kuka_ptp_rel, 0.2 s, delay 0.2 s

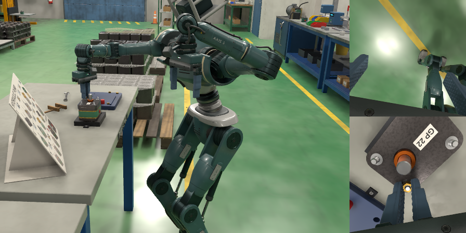R joints 78 46 -73 96 -97 99 -67, 487 -233 110, 0 0 -100, 90 43 0, 12. L joints 150 79 -122 103 106 -115 31, 351 438 294, 0 1 -100, 12 -99 -1, 110. Torso joints 389. Base. Camera 970 1476 623, -46 -82 -33, -88 48 3

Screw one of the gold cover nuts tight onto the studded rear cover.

R: PTP_REL {A1 -0.81, A2 -0.12, A3 1.09, A4 0.09, A5 -0.57, A6 0.50, A7 25.00}
R: GRIP(0.0)
